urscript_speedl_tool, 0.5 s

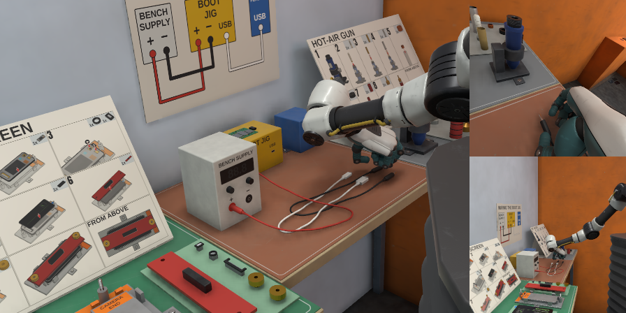R 280 495 1035, 6 94 33, 98 0 -18, 17, tips 17 25 106, 17 69 107, 7 44 74, -10 40 66, -21 39 60. Base. Camera 514, -4 40 92, 100 9 0

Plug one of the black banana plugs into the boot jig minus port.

speedl(in_tool([-0.019, 0.001, 0.040, 0.00, 0.01, 0.00]), a=5)
rq_move(210)
set_thumb([0.000, 0.000, 0.000])
set_index([0.000, 0.000, 0.000])
set_middle([0.000, 0.000, 0.000])
set_ring([0.000, 0.000, 0.000])
set_little([0.000, 0.000, 0.000])
set_base([0.000, 0.000, 0.000])
